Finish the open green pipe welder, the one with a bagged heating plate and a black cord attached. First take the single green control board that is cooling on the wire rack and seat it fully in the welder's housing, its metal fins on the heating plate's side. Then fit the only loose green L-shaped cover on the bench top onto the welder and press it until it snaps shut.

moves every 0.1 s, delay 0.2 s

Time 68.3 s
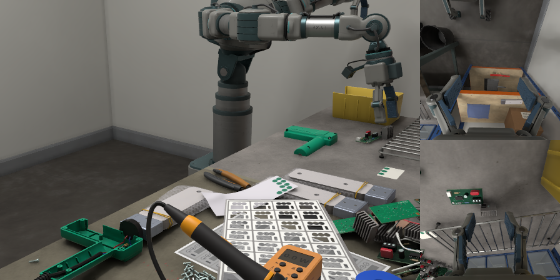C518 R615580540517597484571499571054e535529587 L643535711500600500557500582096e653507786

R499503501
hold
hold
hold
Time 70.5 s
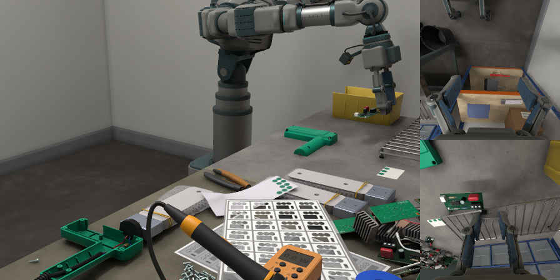C518 R612570535518597482571499570032e533525587 L643535711500600500557500582096e653507786

hold
hold
B500498500
B500493500
B499486500
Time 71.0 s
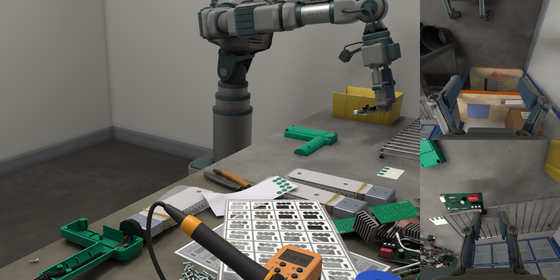C518 R611568535518597482571500570032e533525587 L643535711500600500557500582096e653507786

B499478500
B499471500
B499464500
B498458500
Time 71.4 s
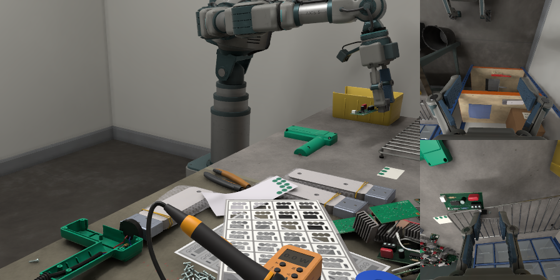C518 R608568531518597481571500570032e529525582 L641536708500600499557501582096e650507781

B498453500
B497448500
B497443500
B497438499
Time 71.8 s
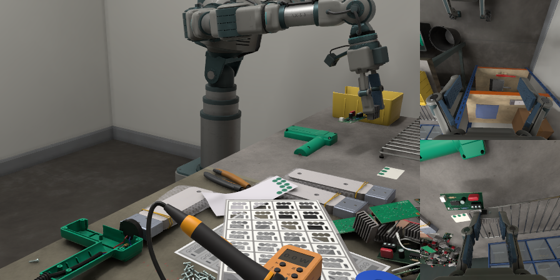C518 R598568518518597482571500570032e518525568 L631535695500600500557500582096e639506766

B497435499
R498499500 B497432500
B497431500
B497430500
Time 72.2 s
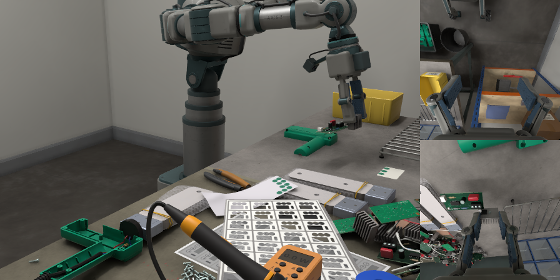C518 R579568495518597482571500570032e501525547 L612535671500600500557500582096e622507745

B497430499
B497430499
B497431500
B497433500
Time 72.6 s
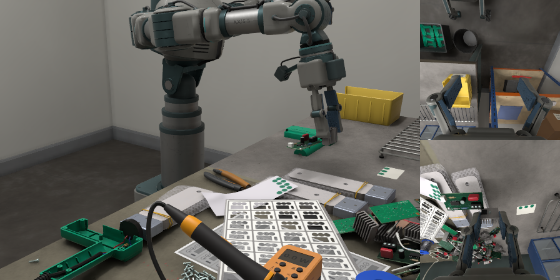C518 R560568470518597482571500570032e482525522 L593535646500600500557500582096e603507721

B497436500
B498440500
B498445499
B498450499
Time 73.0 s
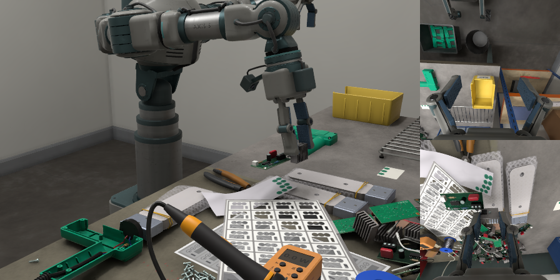C518 R542568446518597482571499570032e464525499 L575535623500600500557500582096e585507698

B498455500
B498461500
B498468500
B499474500
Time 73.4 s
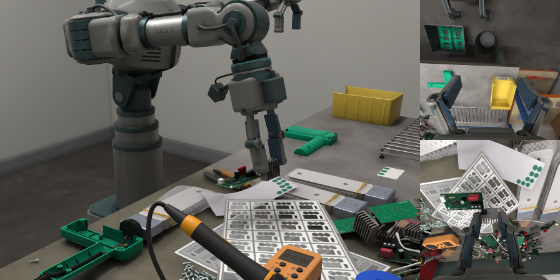C518 R527568428518597482571499570032e450525481 L561535604500600500557500582096e571507680

B500481500
B500489500
hold
hold
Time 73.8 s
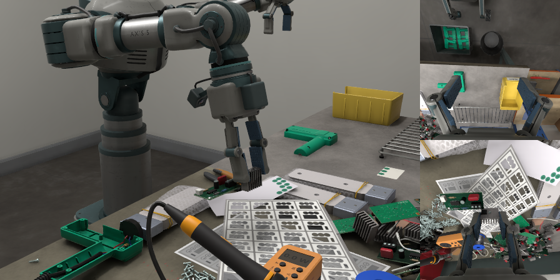C518 R520568418518597482571499570032e443524471 L553535595500600500557500582096e563507671

hold
hold
hold
hold
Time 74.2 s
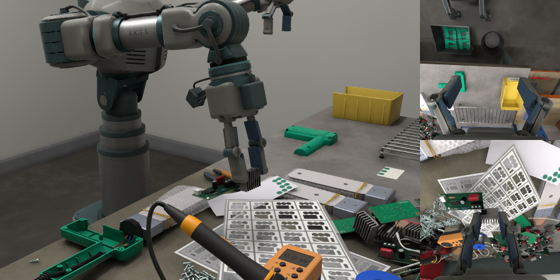C518 R520568418518597482571500570032e442524471 L553535595500600500557500582096e563507670

hold
hold
hold
R498498502
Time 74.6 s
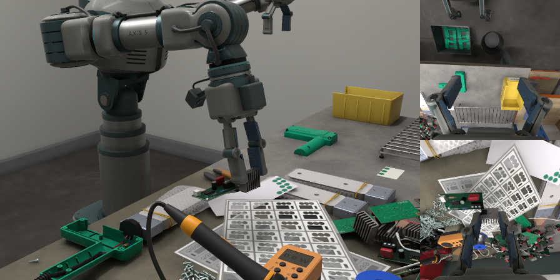C518 R520568418518597482571500570032e442525471 L553535594500600500557500582096e563507669

R495497501500496501500
R489496501500491502500
R480494500499483504500
R472492499499475506500
R466492499500470507500
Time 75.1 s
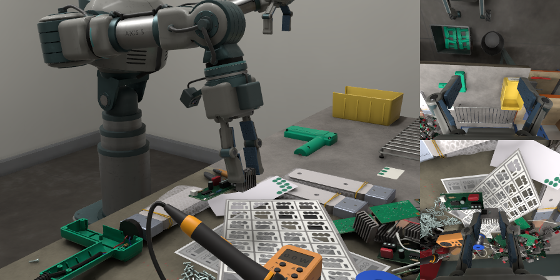C518 R517568418518597483567501575032e440525470 L553535594500600500557500582096e563507669

R463493499500467507500
R462494499500466506500
R463495499500466506500e482497498
R463497498501466506500
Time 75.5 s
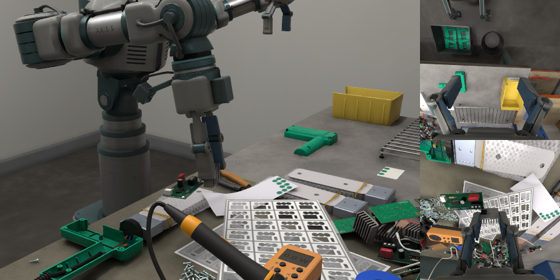C518 R506566417515598489534505594032e430525468 L553535595500600500557500582096e563507669

R463499498501466505500
R463502499502465504500
R462504499502465503500
R462505499502466502500
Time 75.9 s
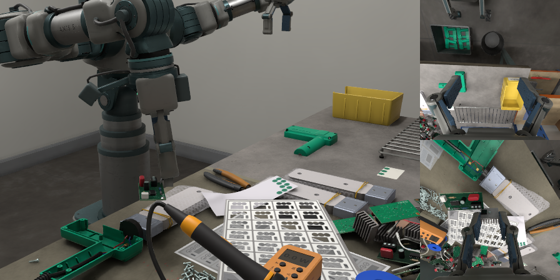C518 R487565415511599498476505597032e420524467 L553535594500600500557500582096e563507669

R464507499502468502500
R468510499502473501500
R473510500502479500500
R481507500501486500500
